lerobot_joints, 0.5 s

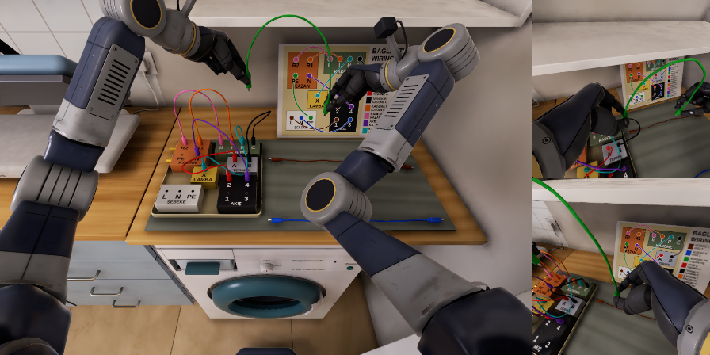R joints -16 73 46 76 -4 -106 -5, 631 -153 1143, 0 61 -79, 100 0 0, 1, tips 15 35 124, 16 57 126, 7 45 63, -10 43 56, -22 42 51. L joints 22 82 -42 73 64 -80 50, 632 48 1208, 0 -62 -78, -100 1 0, 0, tips 15 -36 125, 17 -58 127, 6 -45 63, -10 -43 56, -22 -42 51. Torso joints 595. Base. Head 0 48. Camera 114 0 1454, 67 0 -75, 0 -100 0
{"right_j1.pos": -15.8, "right_j2.pos": 73.4, "right_j3.pos": 45.5, "right_j4.pos": 76.0, "right_j5.pos": -4.1, "right_j6.pos": -105.9, "right_j7.pos": -4.6, "right_grip.pos": 1, "right_thumb_x.pos": 14.9, "right_thumb_y.pos": 35.2, "right_thumb_z.pos": 124.2, "right_index_x.pos": 15.7, "right_index_y.pos": 57.5, "right_index_z.pos": 126.1, "right_middle_x.pos": 6.7, "right_middle_y.pos": 45.1, "right_middle_z.pos": 62.8, "right_ring_x.pos": -10.2, "right_ring_y.pos": 42.9, "right_ring_z.pos": 56.1, "right_little_x.pos": -22.1, "right_little_y.pos": 42.0, "right_little_z.pos": 50.9, "left_j1.pos": 21.6, "left_j2.pos": 81.7, "left_j3.pos": -41.5, "left_j4.pos": 72.6, "left_j5.pos": 64.2, "left_j6.pos": -80.2, "left_j7.pos": 49.7, "left_grip.pos": 0, "left_thumb_x.pos": 15.4, "left_thumb_y.pos": -36.3, "left_thumb_z.pos": 124.5, "left_index_x.pos": 16.5, "left_index_y.pos": -58.4, "left_index_z.pos": 127.0, "left_middle_x.pos": 6.3, "left_middle_y.pos": -45.0, "left_middle_z.pos": 62.5, "left_ring_x.pos": -10.1, "left_ring_y.pos": -42.9, "left_ring_z.pos": 55.7, "left_little_x.pos": -21.9, "left_little_y.pos": -41.8, "left_little_z.pos": 50.5, "t1.pos": 594.7, "forward.pos": 0.0, "left.pos": 0.0, "turn_left.pos": 0.0, "pan.pos": 0.0, "tilt.pos": 48.1}

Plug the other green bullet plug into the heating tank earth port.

{"right_j1.pos": -15.9, "right_j2.pos": 73.4, "right_j3.pos": 45.5, "right_j4.pos": 76.0, "right_j5.pos": -4.1, "right_j6.pos": -105.9, "right_j7.pos": -4.6, "right_grip.pos": 0, "right_thumb_x.pos": 16.0, "right_thumb_y.pos": 48.2, "right_thumb_z.pos": 120.2, "right_index_x.pos": 18.0, "right_index_y.pos": 43.3, "right_index_z.pos": 121.2, "right_middle_x.pos": 6.6, "right_middle_y.pos": 45.1, "right_middle_z.pos": 63.4, "right_ring_x.pos": -10.5, "right_ring_y.pos": 42.3, "right_ring_z.pos": 55.9, "right_little_x.pos": -21.7, "right_little_y.pos": 42.1, "right_little_z.pos": 50.9, "left_j1.pos": 21.5, "left_j2.pos": 81.8, "left_j3.pos": -41.5, "left_j4.pos": 72.5, "left_j5.pos": 64.2, "left_j6.pos": -80.2, "left_j7.pos": 49.7, "left_grip.pos": 0, "left_thumb_x.pos": 17.4, "left_thumb_y.pos": -50.4, "left_thumb_z.pos": 119.4, "left_index_x.pos": 18.6, "left_index_y.pos": -42.4, "left_index_z.pos": 121.7, "left_middle_x.pos": 6.2, "left_middle_y.pos": -44.8, "left_middle_z.pos": 63.2, "left_ring_x.pos": -10.3, "left_ring_y.pos": -43.1, "left_ring_z.pos": 55.3, "left_little_x.pos": -21.4, "left_little_y.pos": -41.1, "left_little_z.pos": 51.1, "t1.pos": 594.7, "forward.pos": 0.0, "left.pos": 0.0, "turn_left.pos": 0.0, "pan.pos": 0.0, "tilt.pos": 48.1}
